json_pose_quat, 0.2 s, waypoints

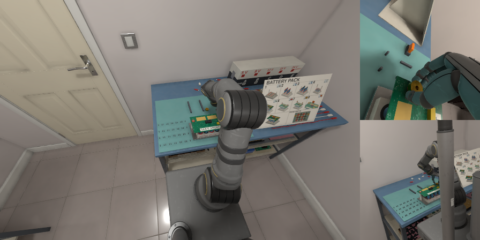R 417 -175 104, 1 0 -100, -36 -93 -1, 16, tips 14 25 104, 18 53 106, 3 53 105. Base. Camera 13 145 651, 60 -11 -80, -18 -98 0
{"arm": {"position": [0.417, -0.175, 0.104], "rotation": [0.002, -0.983, 0.185, -0.004], "gripper": 0.016, "thumb": [0.014, 0.025, 0.104], "index": [0.018, 0.053, 0.106], "middle": [0.003, 0.053, 0.105]}, "base": [0.000, 0.000, 0.000]}

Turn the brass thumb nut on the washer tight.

{"arm": {"position": [0.415, -0.175, 0.103], "rotation": [-0.001, -0.766, 0.642, -0.003], "gripper": 0.001, "thumb": [0.016, 0.041, 0.099], "index": [0.018, 0.040, 0.101], "middle": [0.003, 0.046, 0.102]}}
